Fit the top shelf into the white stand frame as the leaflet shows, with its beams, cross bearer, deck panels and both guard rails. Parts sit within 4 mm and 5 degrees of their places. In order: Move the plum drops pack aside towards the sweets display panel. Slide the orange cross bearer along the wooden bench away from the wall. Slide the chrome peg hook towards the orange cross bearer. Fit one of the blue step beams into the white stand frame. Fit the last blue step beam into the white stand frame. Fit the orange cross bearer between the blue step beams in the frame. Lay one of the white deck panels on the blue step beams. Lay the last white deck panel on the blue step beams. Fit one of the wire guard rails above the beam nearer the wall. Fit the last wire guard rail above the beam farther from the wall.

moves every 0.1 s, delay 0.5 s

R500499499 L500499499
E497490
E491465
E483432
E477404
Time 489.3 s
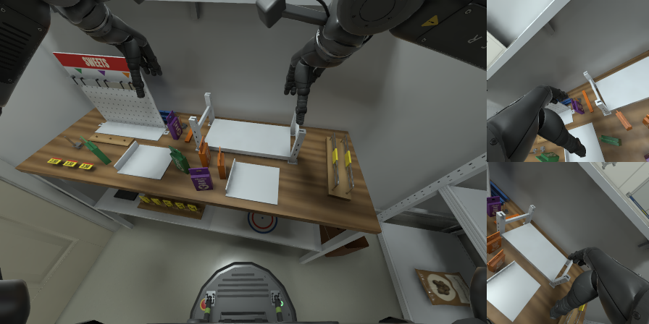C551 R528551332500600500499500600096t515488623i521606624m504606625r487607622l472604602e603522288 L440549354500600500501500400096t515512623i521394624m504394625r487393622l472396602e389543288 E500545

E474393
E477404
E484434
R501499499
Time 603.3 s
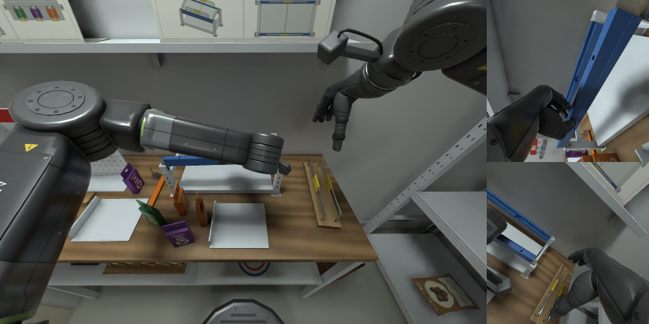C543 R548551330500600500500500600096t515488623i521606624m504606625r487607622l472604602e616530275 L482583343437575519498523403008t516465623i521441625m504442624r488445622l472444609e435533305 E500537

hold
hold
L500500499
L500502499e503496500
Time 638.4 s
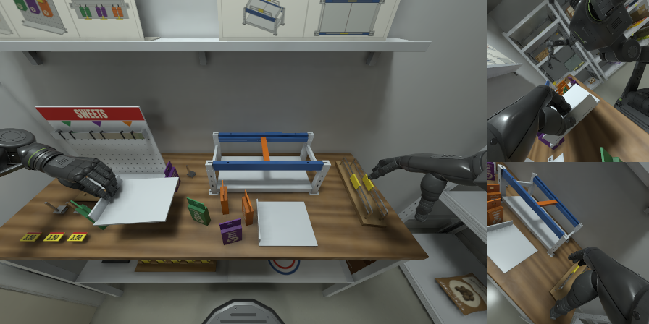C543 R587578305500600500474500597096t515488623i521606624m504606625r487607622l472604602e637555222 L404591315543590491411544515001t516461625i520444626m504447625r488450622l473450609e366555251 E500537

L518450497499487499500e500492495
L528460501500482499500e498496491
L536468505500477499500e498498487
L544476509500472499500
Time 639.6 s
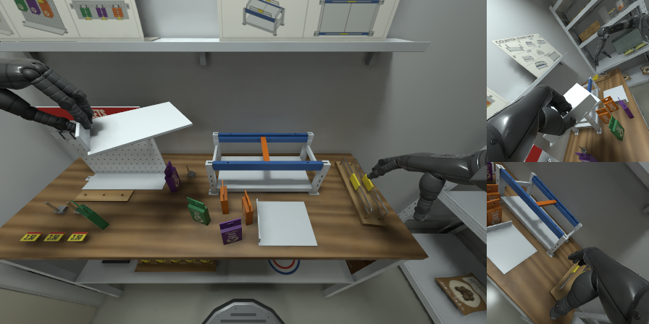C543 R586577306500600500477500597096t515488623i521606624m504606625r487607622l472604602e637555224 L429537315539590518420543459001t516462625i522444626m505447625r488450622l472450609e363547241 E500537

R459481527500534500500e448452565 L529514513501465500500t498481492i498513495m500503498r500503498
R467484522501528499500e454455544 L527522512501464500500
R477489515501520499500e466466525 L526526511502465500500
R489495507e481482511 L525532510501465501500
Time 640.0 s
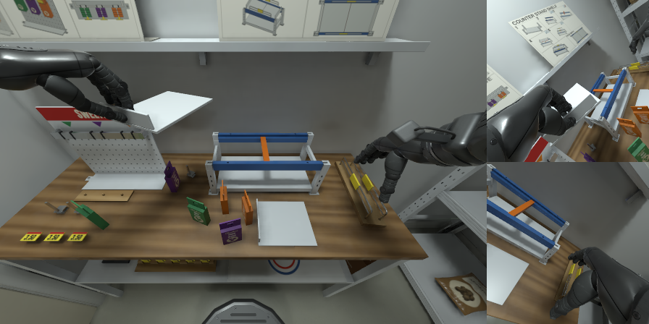C543 R573571315500600500515500599096t515488623i521606624m504606625r487607622l472604602e633547251 L445535321526590534447543427001t516462625i522444626m505447625r488450622l472450609e365541246 E500537

R497497501500503500500 L524535509501465501500
L524537509501465502500e577474553
L523535509501467502500e581474540
L517528507501474502500e569478524
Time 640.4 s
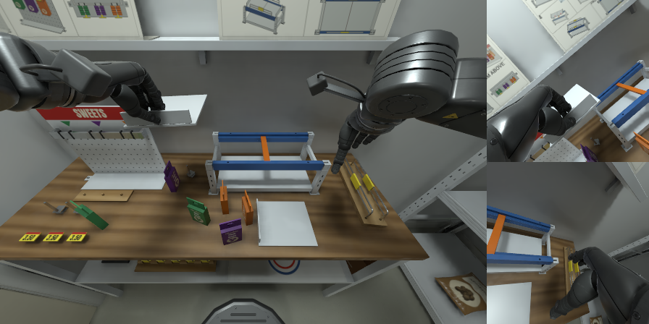C543 R557564325500600500557500582096t515488623i521606624m504606625r487607622l472604602e616530276 L457541326508590542487543411001t516461624i521444626m504447625r487450621l472450609e375525260 E500537

L510519504501482501500e549485511
L504509501501490500500
L500502499500496500500
hold
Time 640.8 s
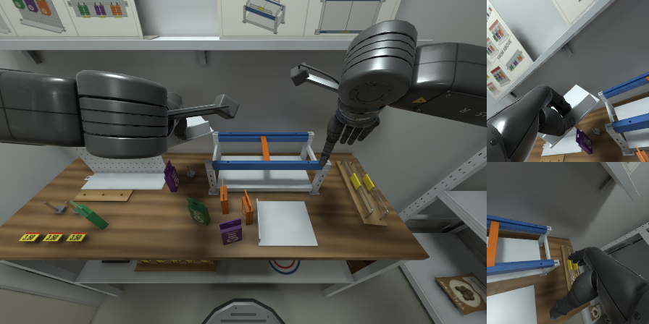C543 R554563327501600500564500577096t515488623i521606624m504606625r487607622l472604602e610525279 L465555330488590541530543415001t516461624i520444626m504447625r487450621l472450609e400512281 E500537

L499499499500500501500
hold
hold
R500499499 L499498499501500501500 B500498500
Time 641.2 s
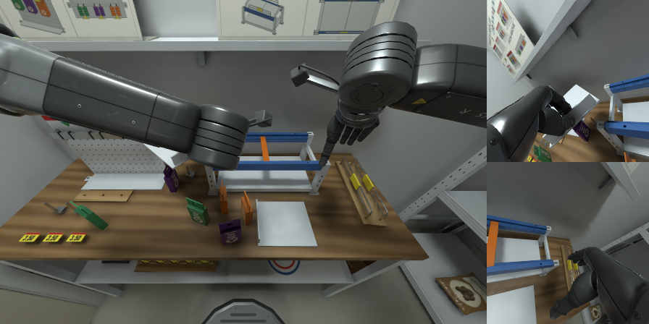C543 R554563327500600500564500577096t515488623i521606624m504606625r487607622l472604602e610525279 L470564333476590537551544427001t516461624i520444626m504447625r487450621l472450609e421506288 E500537

B500492500
B500484500
B500475500
B500466500
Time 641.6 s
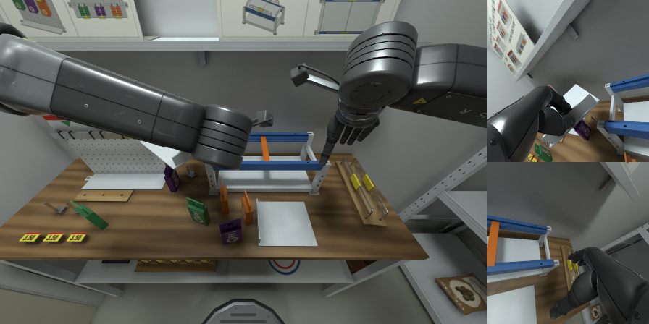C543 R554563327501600500564500577096t515488623i521606624m504606625r487607622l472604602e610525279 L470564333475590536552544427001t516461624i520444626m504447625r487450621l472450609e422506288 E500537

B500458500
Lt498482494i500515495m500503499r501502499 B500451500
B500446500
B500441500
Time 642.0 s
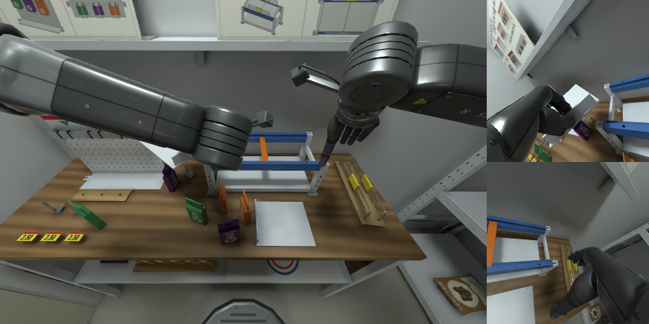C543 R554563327501600500564500577096t515488623i521606624m504606625r487607622l472604602e612525279 L470564333475590537552545427001t516461624i520444626m504447625r487450621l472450609e423506288 E500537

B500437500
Lt498481493i499512495l499500500 B500433500
B500433500
B500431500
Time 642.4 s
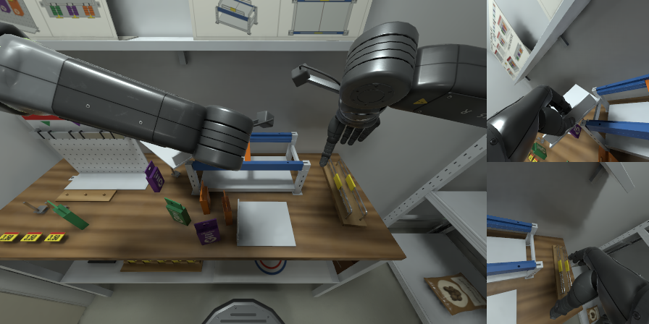C543 R554563327501600500564500577096t515488623i521606624m504606625r487607622l472604602e611525279 L470564333475589537552545427001t516462624i521444626m504447625r487450621l472450609e423506288 E500537

B500433500
Li498512495l501501500 B500435500
B500439500
B500443500
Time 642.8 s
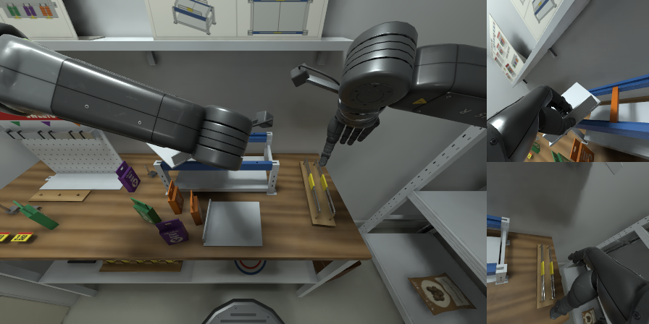C543 R554563327501600500564500577096t515488623i521606624m504606625r487607622l472604602e610525279 L470564333475589537552545427001t515462625i522445626m504447625r488450621l472450609e422506288 E500537

B500448500
B500453501
B500461500
B500469500
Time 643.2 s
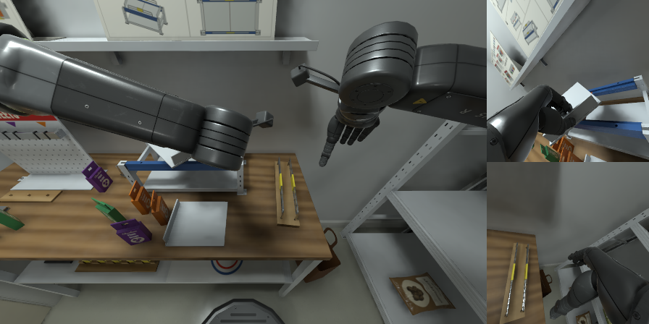C543 R554563327500600500564500577096t515488623i521606624m504606625r487607622l472604602e610525279 L470564333474589537551545427001t515462625i522445626m504447625r488450621l472449609e421506288 E500537

B500477500
B500485500
hold
hold
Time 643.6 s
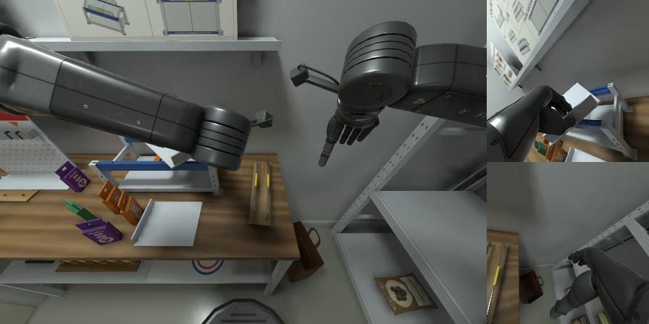C543 R553563327500600500564500577096t515488623i521606624m504606625r487607622l472604602e609525279 L469564333474589537551545427001t515462625i521445626m504447625r488450621l472450609e421506288 E500537

hold
hold
hold
hold
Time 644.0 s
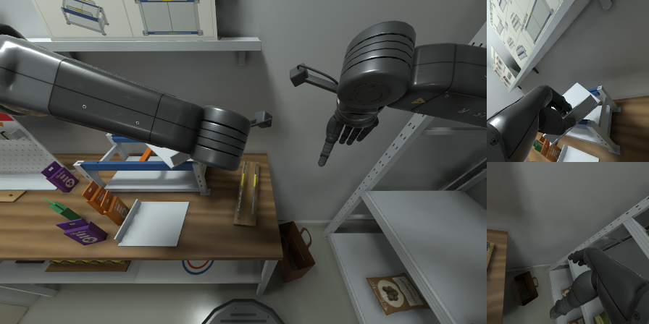C543 R553563327500600500564500577096t515488623i521606624m504606625r487607622l472604602e609525279 L469564333474589537552545427001t515462625i521445626m504447625r488450621l472450609e420506288 E500537

hold
hold
L498499500500499500500
L495499505500494500500e507496499
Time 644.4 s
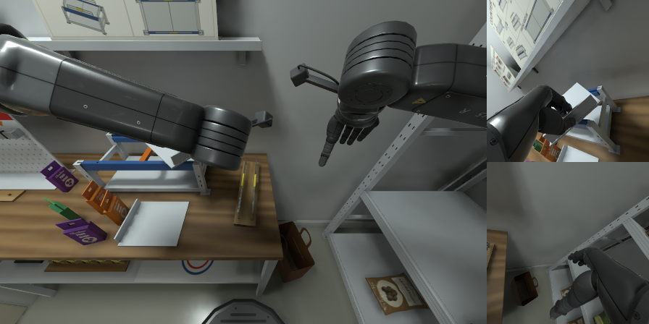C543 R554563327501600500564500577096t515488623i521606624m504606625r487607622l472604602e611525279 L470564333475589537552545427001t515462625i521445626m504447625r488450621l472450609e422506288 E500537

L492499512500488500500t499481493i499513495m500502499r500502499l501502499e516490497
L488499525500478500500e529489499
L486501537500471500500e535500508
L485505549500469500500e536517520
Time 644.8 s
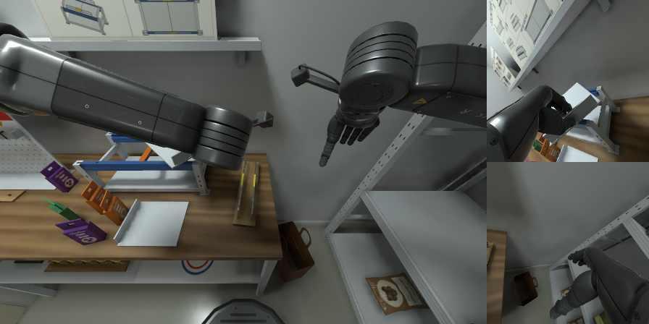C543 R554563327500600500564500577096t515488623i521606624m504606625r487607622l472604602e610525279 L470564333474589537552545427001t515462625i521445626m504447625r488450621l472450609e422506288 E500537

L485511554499471500500e536529526
L484523552500473500500
L485533545500476500500
L489531528501484501500
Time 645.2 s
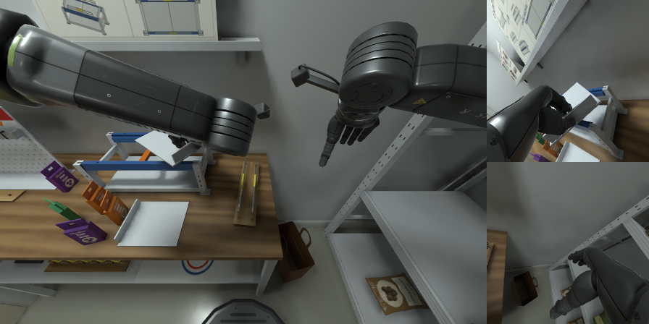C543 R554563327501600500564500577096t515488623i521606624m504606625r487607622l472604602e610525279 L468565336471590533560544433001t515462625i522445626m504447625r487450621l472450609e427503288 E500537

L494523514501492501500
L497511503
hold
hold
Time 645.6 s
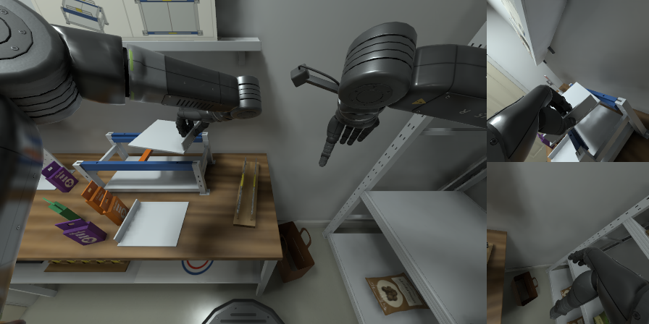C543 R554563327500600500564500577096t515488623i521606624m504606625r487607622l472604602e610525279 L461570358460591514584542467001t516462625i522445626m504447625r487450621l472450609e441513297 E500537

hold
hold
hold
hold
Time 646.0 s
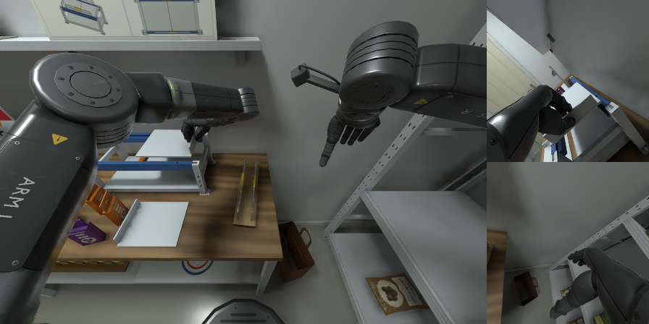C543 R554563327500600500564500577096t515488623i521606624m504606625r487607622l472604602e610525279 L458580366458590508588543481001t516462625i522445626m504447625r487450621l472450609e448525302 E500537

L498498497
hold
hold
hold
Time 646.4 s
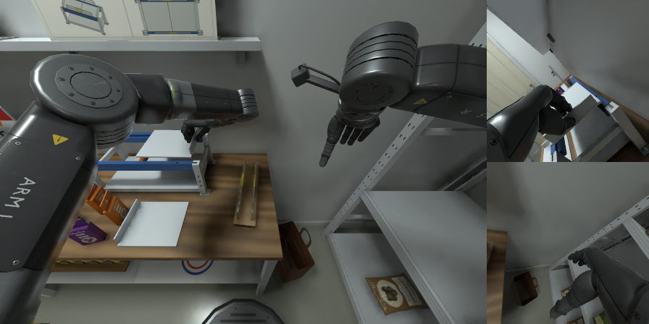C543 R554563327500600500564500577096t515488623i521606624m504606625r487607622l472604602e610525279 L458580366458590509588543480001t516462625i522445626m504447625r487450621l472450609e448525302 E500537

L500499499
L500501499501500500500
L500504500503500500500
L500506499504500500500
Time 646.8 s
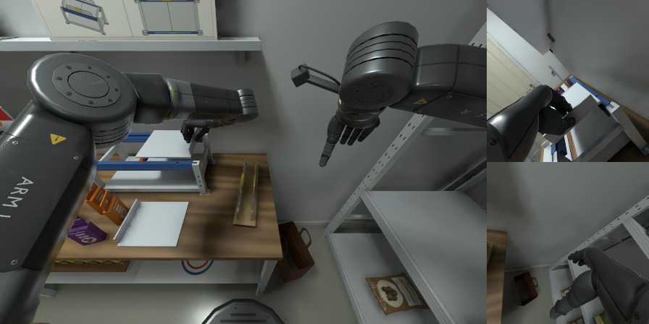C543 R554563327500600500564500577096t515488623i521606624m504606625r487607622l472604602e610525279 L457580366458590509588543480001t516462625i522445626m504447625r487450621l472450609e447525302 E500537

L500506498503500500500
L500505497502500500500
L499504497
L499504497498500501500
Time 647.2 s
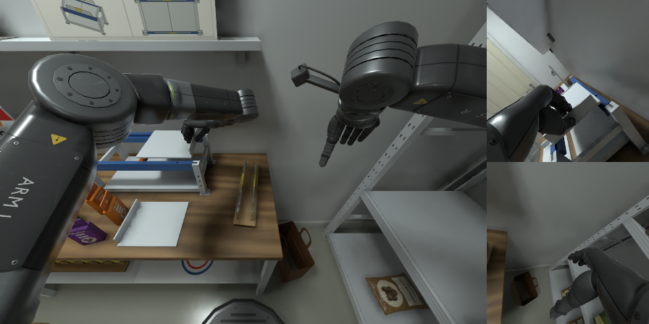C543 R554563327500600500564500577096t515488623i521606624m504606625r487607622l472604602e610525279 L458581366458590509588543481001t516462625i522445626m504447625r487450621l472450609e447525302 E500537

L499504498496500501500
L499504500495500500500
L499502500496500500500
hold
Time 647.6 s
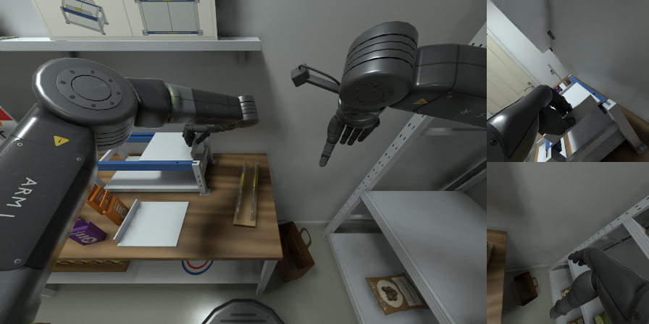C543 R554563327500600500564500577096t515488623i521606624m504606625r487607622l472604602e610525279 L458584366459590513588543482001t516462625i522445626m504447625r487450621l472450609e447526303 E500537

hold
hold
L499500499t499490497i499507498m500501500l501500500
Lt500499500i500501500m500501500r500501500l500501500
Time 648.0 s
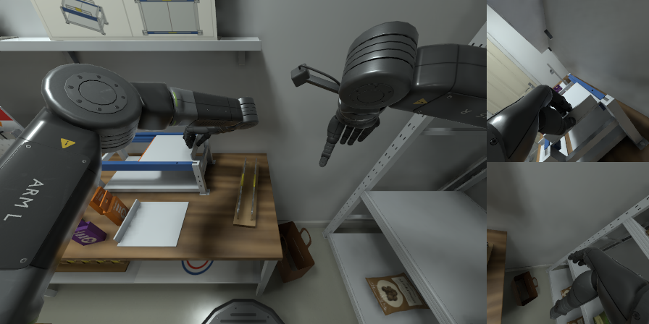C543 R554563327500600500564500577096t515488623i521606624m504606625r487607622l472604602e610525279 L458586366459591508588542480001t516462625i522445626m504447625r487450621l472450609e447528303 E500537

Lt500501500i500499500m500499500r500499500l500499500
Lt500502500i500499500m500498500r500498500l500498500
Lt499502499i500498499m500497499r500497500l500499499
Lt499503500i500498500m500497500r500497500l500498500
Lt499508499i500493499m500492500r500490500l499488501
Lt500510499i500490499m500489500r500485500l500484501
Lt500507499i499493499r500488500l500488500
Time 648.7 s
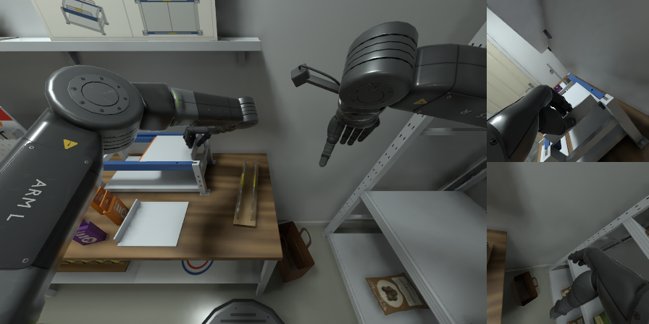C543 R554563327500600500564500577096t515488623i521606624m504606625r487607622l472604602e610525279 L458586366458591507588542480004t516463625i522443627m504446626r487449622l472450609e448528304 E500537

Lt500503500l501493499
Ll500496500
Ll500497500
L499495499
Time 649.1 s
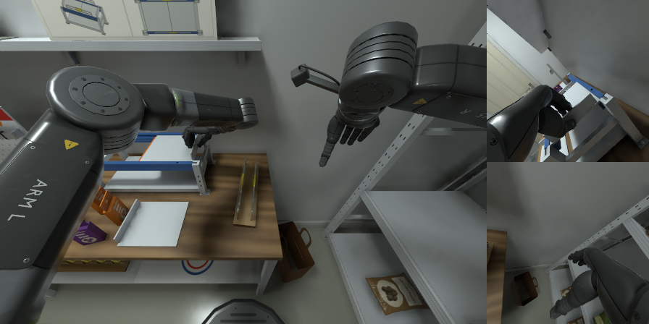C543 R554563327500600500564500577096t515488623i521606624m504606625r487607622l472604602e610525279 L458586366458591507588542480012t515467625i522440626m504442625r487444622l472445609e448529304 E500537

L499489498
L502484495500505498500t500497500i500501500r500501500l500501500
L506482490499512497500t500493499i500503500m500501500
L510484484497520497500t500498500i500501500
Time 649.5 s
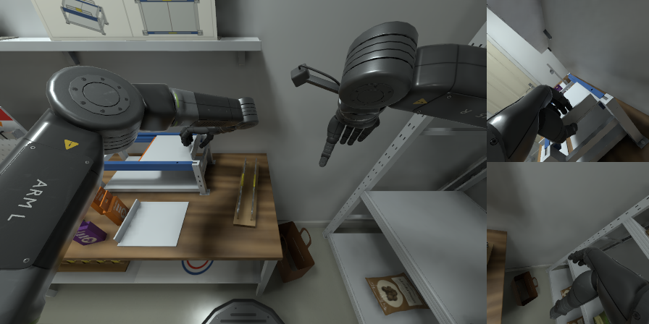C543 R554563327500600500564500577096t515488623i521606624m504606625r487607622l472604602e610525279 L458586366458591507588542480026t515474624i521433625m504433625r487432622l473432609e448529304 E500537

L513490478496526496500t500502500
L516495475495531495500
L517497475494532496500e470481486
L517497476493531497500e472484486
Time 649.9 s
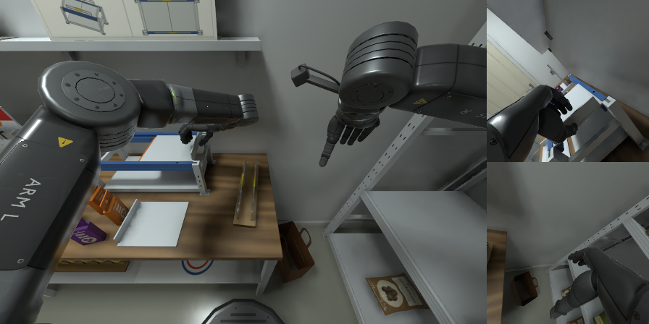C543 R554563327500600500564500577096t515488623i521606624m504606625r487607622l472604602e610525279 L458583365459591508588542478026t515473624i521433625m504433625r487432622l472430609e447526303 E500537

L517497476493531497500e472487486
L517496476493531498500
L518497476493532499500
L517497477493532499500
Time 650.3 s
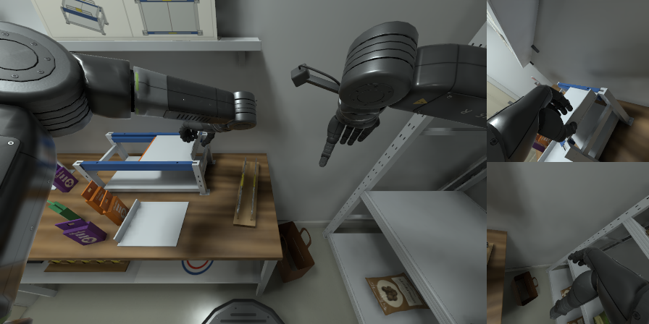C543 R554563327500600500564500577096t515488623i521606624m504606625r487607622l472604602e610525279 L464579358468593516577536447023t515472624i521434625m504434625r487433622l473431609e435516298 E500537

L517497477493532500500e474498488
L517496477493531501500
L518496476494531502500
L519497476494532502500
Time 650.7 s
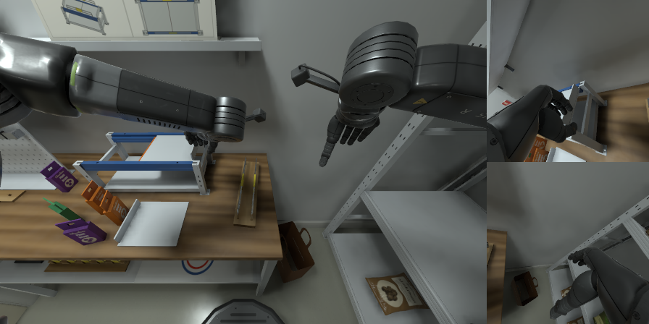C543 R554563327500600500564500577096t515488623i521606624m504606625r487607622l472604602e610525279 L472578349479596519547527416024t515473624i521434625m504434625r487433622l472431609e424511292 E500537

L518497477494531503500e484503494
L518497477494531504500e488502495
L518497477495531504500e491502496
L519498477495532505500
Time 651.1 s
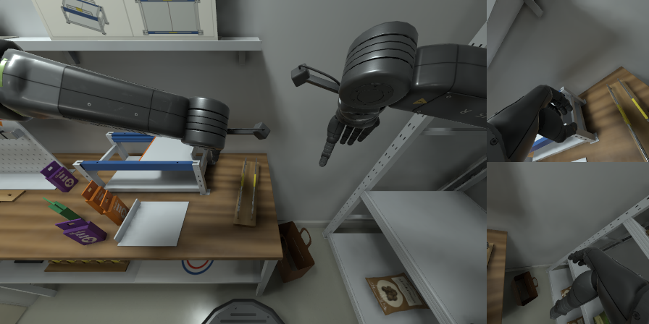C543 R554563327500600500564500577096t515488623i521606624m504606625r487607622l472604602e610525279 L480577340487598517505518402024t515473624i521434625m504434625r487433622l472431609e414510288 E500537

L518497477496531505500
L519497477497531506500
L518497477498531506500
L519497476499531506500
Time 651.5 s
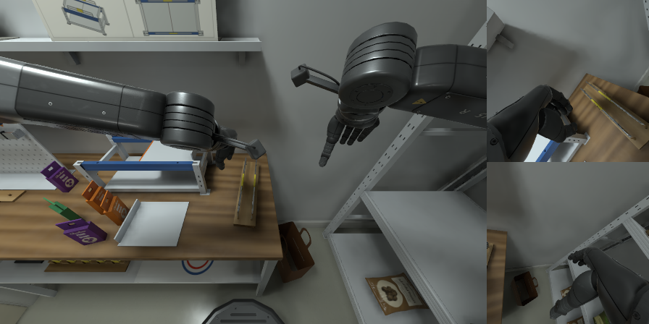C543 R554563327500600500564500577096t515488623i521606624m504606625r487607622l472604602e610525279 L488576331489598514462509408024t515473624i521434625m504434625r487433622l472431609e408511286 E500537

L518497476499531506500e508504507
L516498479500527505500e510503507
L512498484500520504500e509502506
L507498490500512502500
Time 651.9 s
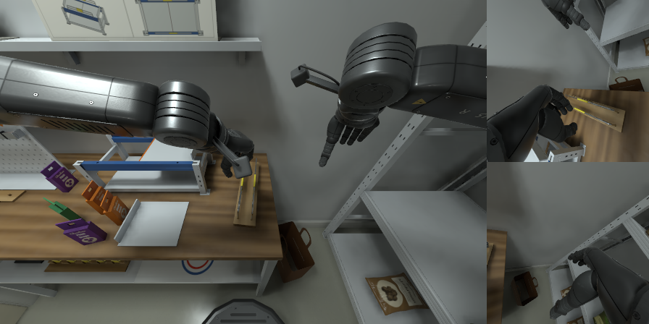C543 R554563327500600500564500577096t515488623i521606624m504606625r487607622l472604602e610525279 L494576322488598514429501429024t515473624i521434625m504434625r487433622l472431609e406513286 E500537

L502499495500506501500
hold
hold
hold
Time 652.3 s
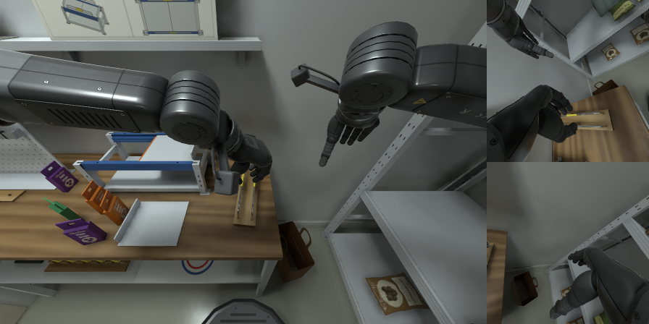C543 R554563327500600500564500577096t515488623i521606624m504606625r487607622l472604602e610525279 L503575313486597519405492469024t515473624i521434625m504434625r487433622l472431609e409514289 E500537

B501504504
B502514515
B504528530
B505542545
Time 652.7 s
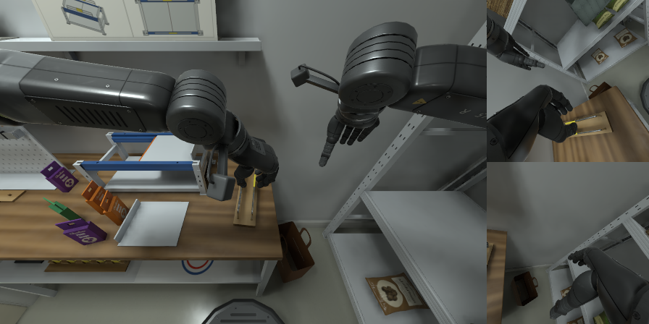C543 R554563327500600500564500577096t515488623i521606624m504606625r487607622l472604602e610525279 L505575310486597520402490480024t515473624i521434625m504434625r487433622l472431609e411515290 E500537

B506553556
L495499500 B506560563
B506561565
B505558562
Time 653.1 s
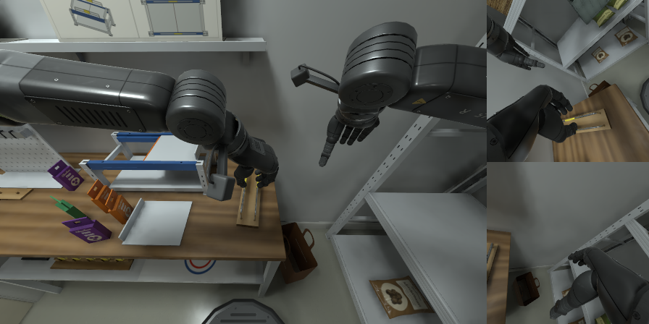C543 R553563327500600500564500577096t515488623i521606624m504606625r487607622l472604602e610525278 L504575310485597520403489480024t515473624i521434625m504434625r487433622l472431609e410515291 E500537

B505550554
B504539542
B503524527
hold
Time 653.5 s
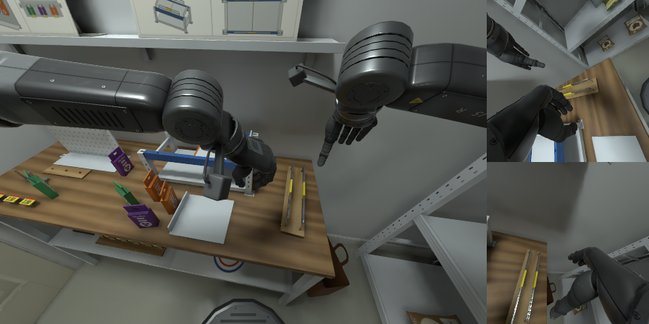C543 R553563327501600500564500577096t515488623i521606624m504606625r487607622l472604602e614525276 L504575310486597520403490480024t515473624i521434625m504434625r487433622l472431609e415515290 E500537

hold
hold
hold
hold
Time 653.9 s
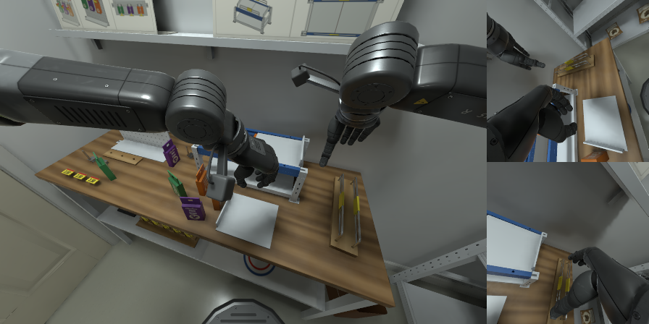C543 R554563327501600500564499577096t515488623i521606624m504606625r487607622l472604602e612525279 L505575310487597520402491480024t515473624i521434625m504434625r487433622l472431609e412515289 E500537

hold
hold
hold
hold
